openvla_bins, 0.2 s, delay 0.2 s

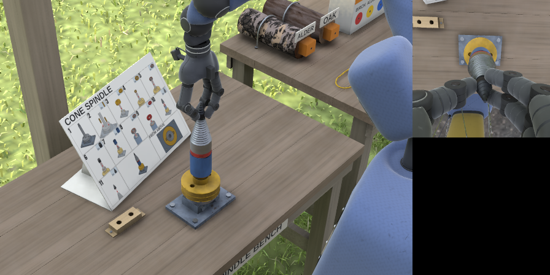R -16 -67 1626, 2 77 63, 71 -46 54, 8, tips 0 -16 175, 15 14 177, -15 15 177. Base. Camera 1297, 1 -78 -62

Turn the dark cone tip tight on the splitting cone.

128 127 129 129 180 170 0 128 128 128 128 128 128 128 128 128 128 128 128
